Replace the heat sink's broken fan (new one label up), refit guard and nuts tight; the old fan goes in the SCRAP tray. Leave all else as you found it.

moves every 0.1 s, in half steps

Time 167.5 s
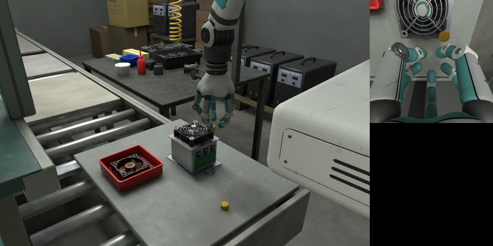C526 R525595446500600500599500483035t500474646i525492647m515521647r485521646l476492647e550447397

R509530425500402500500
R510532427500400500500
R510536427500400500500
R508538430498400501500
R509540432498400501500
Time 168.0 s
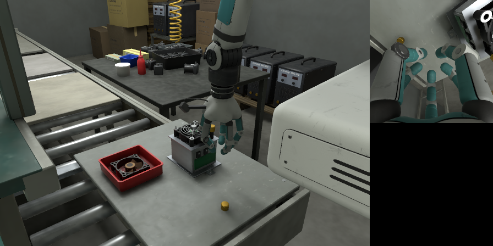C526 R527605426500600500572500570035t500474646i525492647m515521647r485521646l476492647e546447395

R509542432500400500500
R508542434500400500500
R507542437500402500500
R508538445500404500500
R507534454500410500500
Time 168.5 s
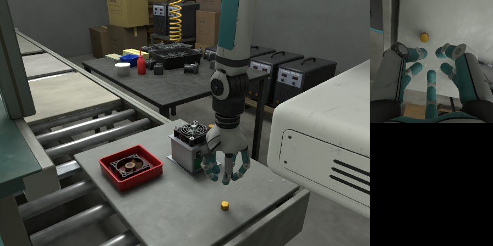C526 R529617409500600500486500599036t500474646i525492647m515521647r485521646l476492647e539453395

R506530465498432501500
R505526474498456501500
R504514488500478500500
hold
R502498499
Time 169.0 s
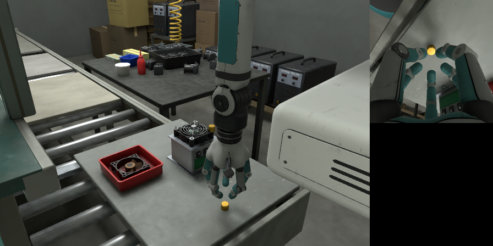C526 R529622403500600500451500587036t500474646i525492647m515521647r485521646l476492647e535458396

R502498499500500500500
R502502499
R503516501
R503532503
R503542503
R503544501
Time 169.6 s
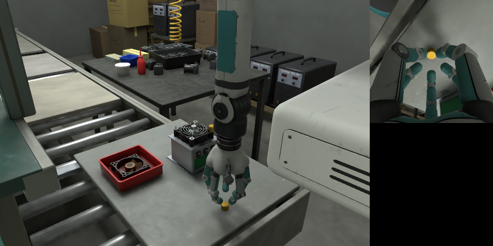C526 R530628404500600499451501587036t500474646i525492647m515521647r485521646l476492647e534464399

R502536499
R502526499
R502512499
hold
hold
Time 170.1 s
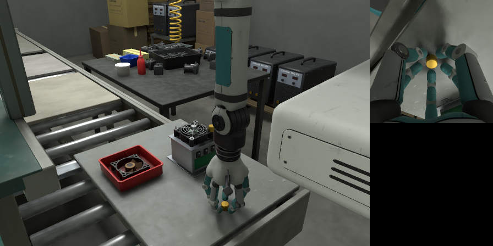C526 R530635404500600500451500587036t500474646i525492647m515521647r485521646l476492647e533470400

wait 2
Rt500502501i497501500m498497500r502497500l504501500
Rt500504501i495502500m497496500r503496500l505502500
Rt500504500m497496500l505502500
Rt500506500i495502500m497496500r503496500l505502500
Rt500506500i495502500m497496500r503496500l505502500
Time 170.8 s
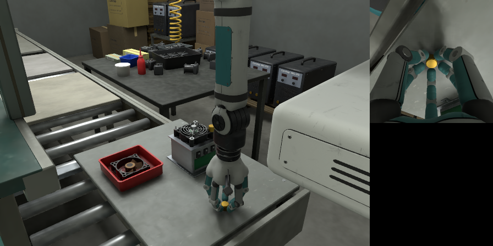C526 R530634404500600500451500587024t500480647i519494647m512517647r488516647l481494647e533470400

Rt500505500i495502500m497496500r503496500l506502500
Rt500506500i494502500m497495500r503496500l506502500
Rt500506500i496501500m497495500r503495500l506502500
Rt500503498i495501497m498496498r502497498l505502497
Rt500506495i489503493m494492494r506492494l510503493
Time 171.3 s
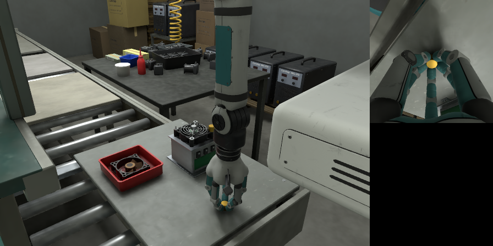C526 R530634404500600500451500587017t500484648i516495648m510514648r490514648l485495648e533470400

Rt500510493i484505490m490487490r509487490l515505490
Ri484505490m490487490l516505490
R500486500500496500500
R501460502500490500500t500510494
R499436507500474500500m491488492
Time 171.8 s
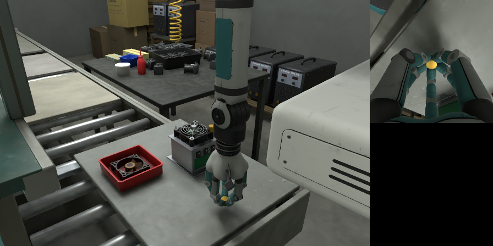C526 R529629404500600500445500584015t500485646i515496646m509513646r491513646l486495647e533466399

R493420516500448500500
R485414528500426500500
R477416539500410500500
R469424551498404501500t500510495i485503492
R464434562500400500500
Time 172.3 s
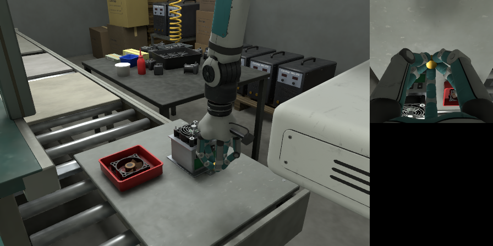C526 R524609413500600500405500531015t500485646i515496646m509513646r491513646l486495647e540448392

R462444567500400500500
R460452572499400498500
R457458575500400500500
R456466578500400500500
R455472581500402500500
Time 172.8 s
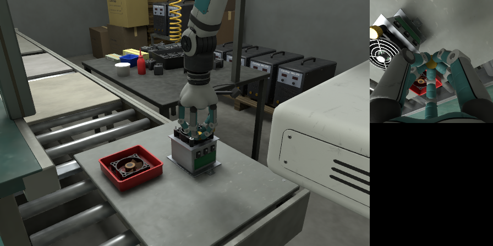C526 R511596435501600500425500434015t500484646i516495647m509513646r491513646l486495647e542446391

R453478581501402502500
R453488581501400502500
R453496581501400502500
R457504575503406501500
R464514566503412501500
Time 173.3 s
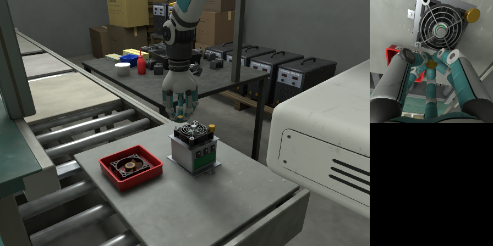C526 R499594455500600500498500400015t500484646i516495647m509513646r491513646l486495647e539457398

R474522547500432500500
R485530528500458500500i484503491m491488491r510489491l515506490
R494524511503480501500
R501510502503492501500
R502500499r508489492l515506491
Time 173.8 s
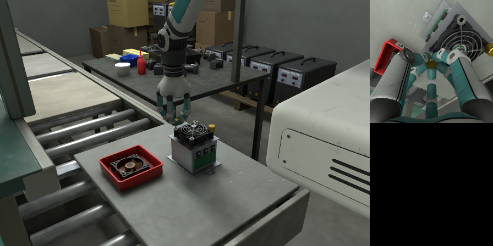C526 R495601463500600500535500406015t500484646i515495647m510513646r492513646l486495646e536467401

hold
hold
R502504499
R501510497
R501512497
R500510500500508500500
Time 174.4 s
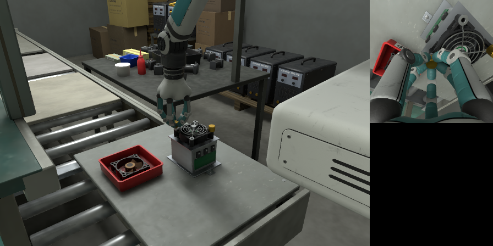C526 R495603463500600501535500406015t500484646i515495647m510513646r491513646l486495646e536469402

R502506499500544500500
R502502499500582500500
R502500499501600502500i485504491m489489491l515503491
R502500499501604502500
R502500499500604500500
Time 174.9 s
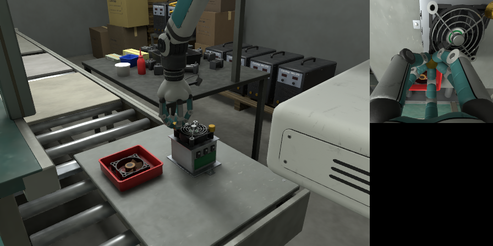C526 R495604463500600501465501406015t500485646i516495647m510513646r491513646l486496646e536469402

R502500499500604500500
R502500499500604500500
R501500497500604500500
R501500497500602500500
R501500497500602500500
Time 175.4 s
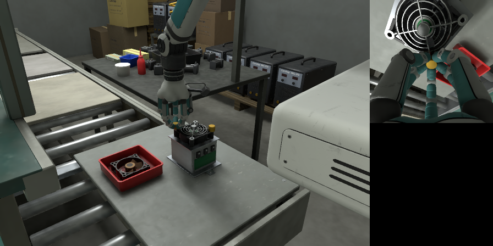C526 R495604463501600500403501477015t500484646i515495646m510513646r491513646l486495646e536470402

R500500500501604502500
R500500500501604502500
R499500498500604500500
R499500498500604500500
R499500498501604502500
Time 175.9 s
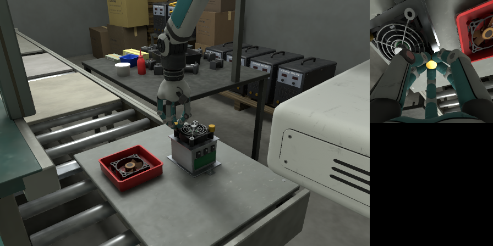C526 R495604463501600500427501568015t500484646i515495646m509513646r491513646l486495646e536470402

R500500500501604502500
R500500500500604500500
R500500500500604500500
R500500500501604502500
R500500500501604502500
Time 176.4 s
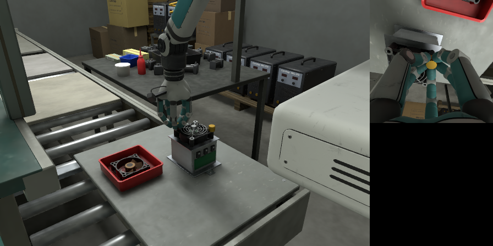C526 R495604463500600499506501600015t500484646i515495646m509513646r491513646l486495646e536470402

R500500500500602500500
R500500500500602500500
R500500500503604501500
R500500500503604501500
R500500500500604500500
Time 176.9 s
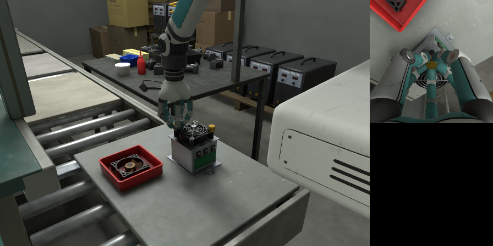C526 R495604463500600500586500551015t500485646i515495646m509513646r491513646l486495646e536469402

R500500500500604500500
R500500500500604500500
R500498500500604500500
R500494500500604500500
R500492500502576499500
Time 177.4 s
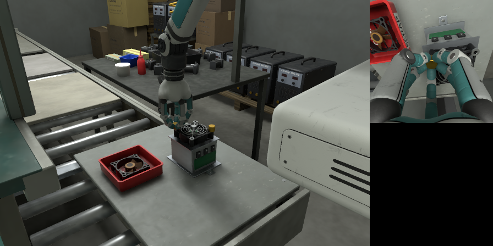C526 R495604463500600499586500448015t500485646i515495646m509513646r491513646l486495646e536470402

R500492500503534501500
hold
R502494499500500500500
hold
Ri486505492m490490492r507489493l515504492
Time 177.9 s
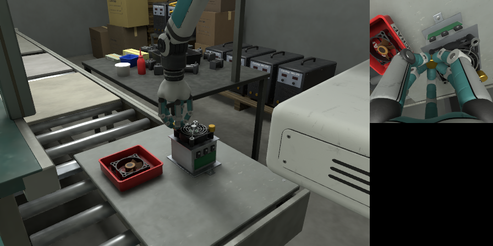C526 R495604463500600500577500436015t500485646i515495646m509513646r491513646l486495646e536469402

Rt500505498i493502497m495495497r504495497l507502497
R500496500500496500500t500499500i500499500m500499500r501500500l500500499
R502498499500492500500i500499500m501500500r500501500l499500500
R502498499500486500500i500499499m500500499
R502498499500468500500t500499500i500500499m500500499r500500499l499500500
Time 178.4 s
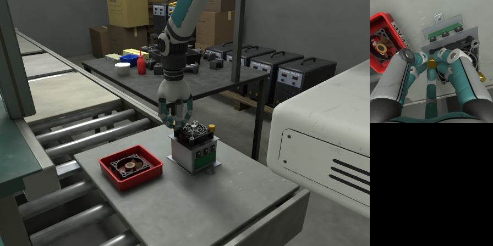C526 R495603463500600500581500441019t500483647i517495647m510515647r490515647l484495647e536469402

R502498499500444500500t500498499i501499499m501501499r499501499l499499499
R502498499500422500500t500495500i505498500m503503499r498504499l495498499
R502500499500406500500i504498500m504504499r497505499l495498499
R504500499498400501500m503503500r498503500l496499500
R504498499498396501500t500498500m501501501r499501501
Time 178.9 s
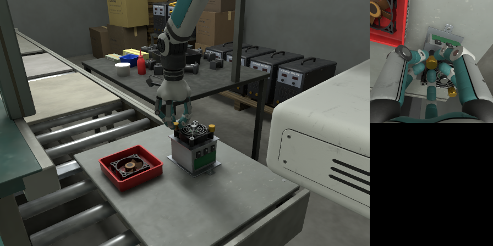C526 R495604463500600500600500502028t500479646i520493646m513518645r487518645l480493646e536469402

R502498499501396502500
R502498499501396502500
R502498499500396500500
R502498499500396500500
R502498499500396500500
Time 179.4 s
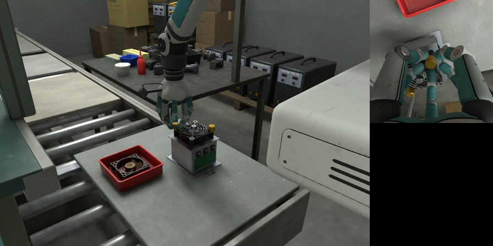C526 R495603463500600500546500589029t500477646i521493646m514518646r487519646l479493646e536469402

R504498499500396500500
R502498499500396500500
R502498499500396500500
R502498499500394500500
R502498499500394500500
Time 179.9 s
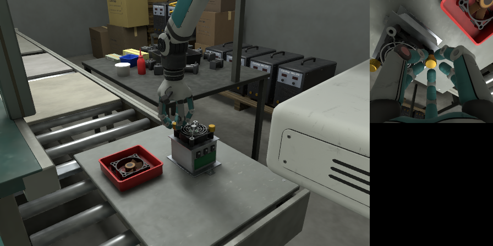C526 R495603463500600500451500587029t500477646i521493646m514518646r487519646l479493646e536469402

R502498499500396500500
R501498497500396500500
R501498497500396500500
R502498499500396500500
R502498499500396500500
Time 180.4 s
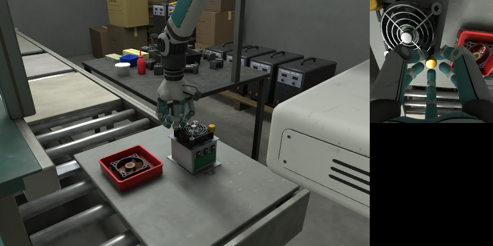C526 R495603463500600500400500507029t500477646i521493646m514518646r487519646l479493646e536469402

R502498499500396500500
R502498499500396500500
R502498499500396500500
R502498499500396500500
R502498499500396500500
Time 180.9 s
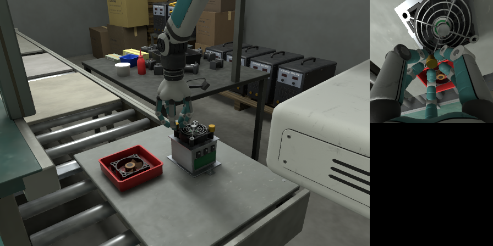C526 R495603463501600500439500421029t500477646i521493646m514518646r487519646l479493646e536470402

R502498499501396502500
R502498499501396502500
R504498499500396500500
R504498499500412500500
R502498499500452500500
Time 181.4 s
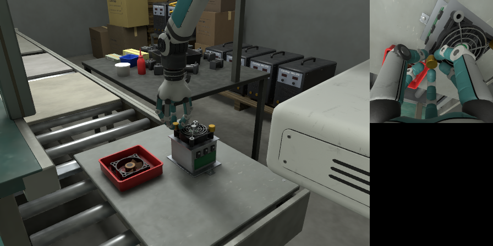C526 R495603463500600500528500404029t500477646i521493646m514518646r487519646l479493646e536469402

R502498499500486500500
hold
hold
R501500497t500502500i498501500m499498500r501498500l501500500
R501500497500504500500t500504500i496501500m497496500r502496500l503501500
R502500499500506500500t500504500r503496500
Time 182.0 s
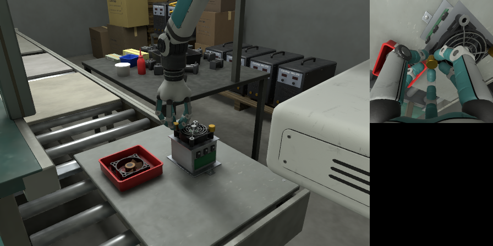C526 R495604463500600500533500406026t500479646i520493646m513517647r487517647l480493646e536469402

R502498499500508500500t500504500i496501500m497496500r503496500l504501500
R502498499500514500500t500504500i496502500m497496500r503496500l504501500
R502498499500524500500t500504500i496502500m497496500r503496500
R502498499500546500500i500501500m500500499r500500499l504501500
R502498499500572500500t500499500i501500500r500500499l504501500
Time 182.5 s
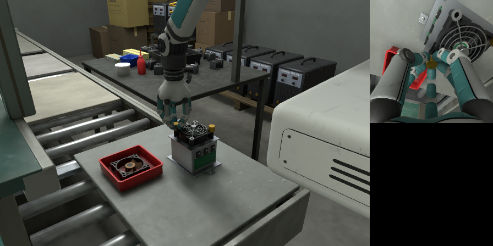C526 R495604463500600500511500401018t500483647i516494647m511514648r490514648l484495647e536470402

R502498499500590500500t500503498i495502497m496495497r503495497l503501498
R502498499500598500500t500507497i490504495m492491495r507491496l507502496
R502498499500602500500t500510495i486505492m490487493r509488493l511503493
R502498499502604499500i487505493m490489493
R502498499502604499500
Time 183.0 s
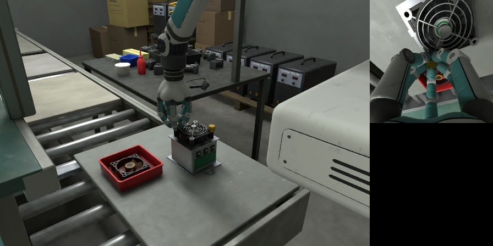C526 R495604463501600500428500430016t500484647i515494646m510513647r491513647l485496646e536470402

R502498499500604500500l511502494
R502498499501604502500
R502498499500604500500
R502498499500604500500
R502498499500604500500
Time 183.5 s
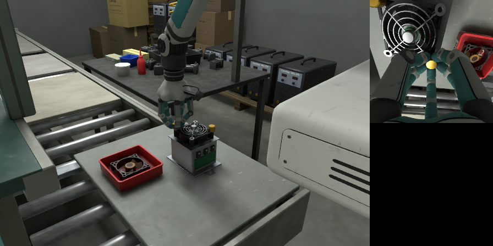C526 R495604463500600500402500521015t500484647i515494646m510513647r491512647l485496646e536470402

R502498499500604500500
R500498500500604500500
R500498500500604500500
R502498499500604500500i489506493m492490493l512501493
R502498499500604500500
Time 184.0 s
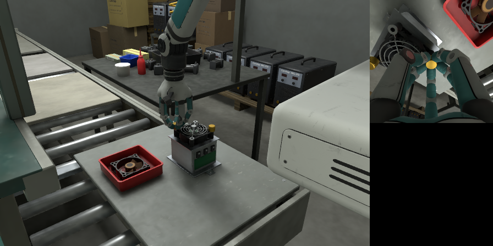C526 R495604463500600499454501589015t500484647i515494646m510512647r491512647l485495646e536470402

R502496499500602500500r508491494
R500496500500602500500
R500498500502604499500
R502496499502604499500
R502496499501604502500
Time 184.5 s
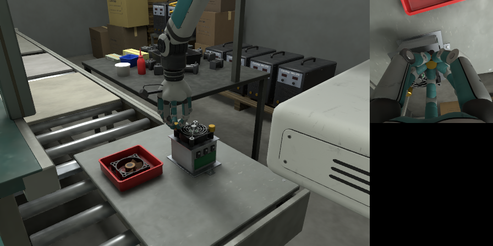C526 R495604463500600500556500583015t500484647i515494646m510512647r490512647l485495646e536470402

R500498500501604502500
R500496500500604500500
R500496500500604500500
R500498500500604500500
R502496499500604500500
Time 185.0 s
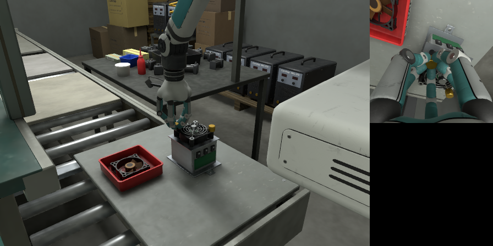C526 R495604463500600500600500499016t500484646i515495646m510513647r490513647l485495646e536470402

R502496499502604499500
R502496499502602499500
R502496499501572502500
R502496499501530502500
R502496499500506500500
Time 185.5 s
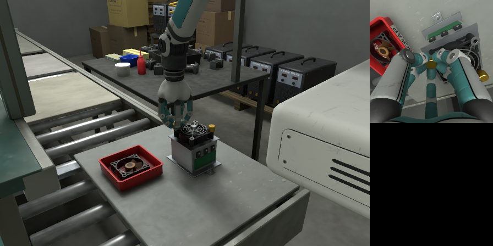C526 R495604463500600500574500433016t500484646i515495646m510513647r491513647l485495646e536469402

hold
Ri490504495m492491494r508492494l511501494
Rt500504498i495502498m497496498r504496498l505501498
R502496499500496500500t500499500i500500499m501500500r499500500l499500500
R502498499500490500500i500500499
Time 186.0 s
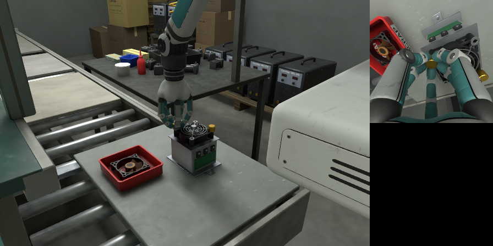C526 R495604463500600500576500435018t500483647i516494647m511514647r490513647l484495646e536469402

R502498499500484500500t500499500i501500500m500500499r500501500
R502498499501466502500i501500500m500501500r500501500l499499500
R502498499501444502500t500498500i502499500m501502500r500502500l498499500
R502498499500422500500t500495500i504498500m503504500r497505499l495498500
R502496499500404500500r497505499l496499500
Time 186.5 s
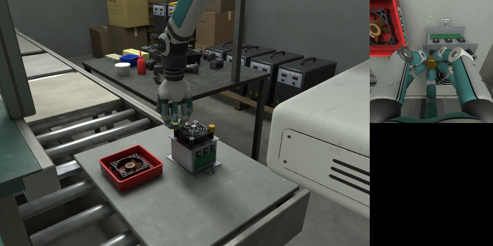C526 R495604463500600500596500471023t500481647i518494646m512516647r488516647l482494646e536469402

R502496499500396500500i503499500r498503499
R502498499500396500500m500501500
R501498497500396500500
R501498497500394500500
R502498499500394500500
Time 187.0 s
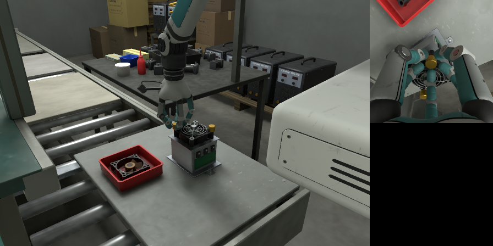C526 R495603463500600500570500571029t500478647i521493646m513518647r486518646l479493646e536469402

R504498499500396500500
R504498499500396500500
R502498499500394500500
R502498499500394500500
R502498499500396500500
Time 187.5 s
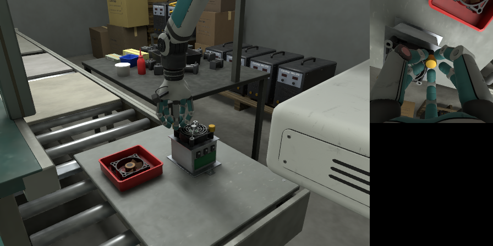C526 R495603463500600500478500598029t500478647i521493646m513518647r486518646l479493646e536469402

R502498499500396500500
R502498499500394500500
R502498499500394500500
R502498499500396500500
R502498499500396500500
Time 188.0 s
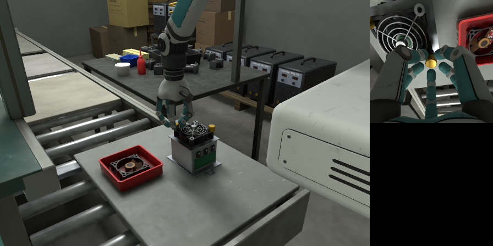C526 R495603463500600500407500536029t500478647i521493646m513518647r486518646l479493646e536469402

R502498499500394500500
R502498499500394500500
R502498499500396500500
R502498499500396500500
R502498499500394500500
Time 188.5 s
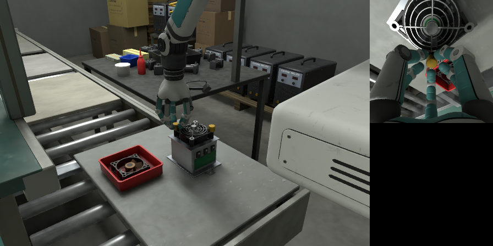C526 R495603463500600500419500441029t500478647i521493646m513518647r486518646l479493646e536469402

R501498497500394500500
R501498497500396500500
R502498499500396500500
R502498499500394500500
R502498499500394500500
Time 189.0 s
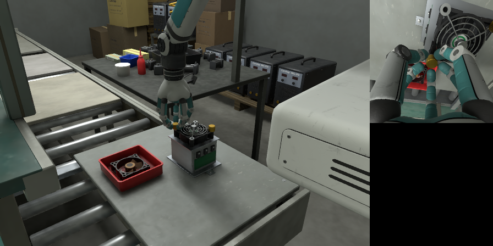C526 R495603463500600500506500400029t500478647i521493646m513518647r486518646l479493646e536469402

R502498499501416502500
R502498499501458502500
R504498499500488500500
hold
hold
R502500499500502500500t500504499i498501500m498497499r502498500l502501500
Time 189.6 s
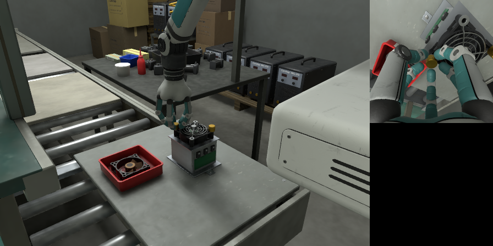C526 R495603463500600500534500406029t500478647i521493646m513518647r486518646l479493646e536469402

R502502499500504500500t500506499i496502500m497495499r503497500l504501500
R502500499500506500500t500505500m497495500r503496500
R502498499500508500500t500504500i496502500m497496500r503496500l504501500
R502498499500514500500t500504500i495502500m497496500r503496500l504502500
R502498499501524502500t500499500m500500499r503496500l504502500
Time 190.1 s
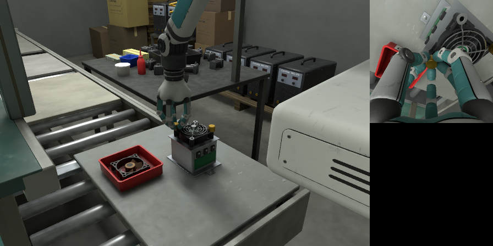C526 R495604463500600500527500404018t500483647i516495647m511514647r490514647l483494647e536470402

R502498499501548502500t500501500i499500500m498498499r500499500l501500500
R502498499500572500500t500504498i495502497m495494496r503495497l505501497
R502500499500588500500t500508496i491503494m492490494r505491494l509503494
R502500499500598500500t500509495i488505492m491488492r507489492l512504492
R502498499500604500500l511503494
